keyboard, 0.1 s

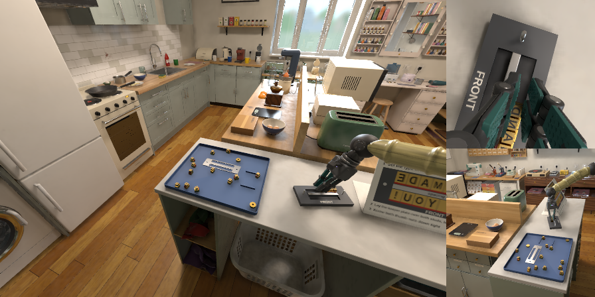R 430 574 514, -36 93 1, 0 -1 100, 13. Base. Camera 1506, 0 59 81, 100 0 0

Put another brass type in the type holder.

> z10
